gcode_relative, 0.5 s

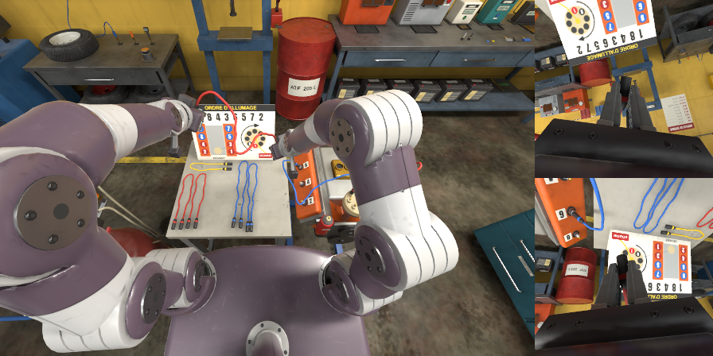R 500 -42 1165, 53 18 -83, -39 92 -5, 15. L 487 212 1360, 82 4 -58, 20 91 36, 14. Base. Head 0 57. Camera 11 0 1748, 54 0 -84, 0 -100 0

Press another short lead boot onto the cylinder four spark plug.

T1 G91 G1 X-18.3 Y-53.3 Z48.6 A-1.5 B8.2 C-8.9 S0.0
T2 G91 G1 X-7.0 Y-31.9 Z-48.6 A-9.9 B8.9 C3.4 S0.4
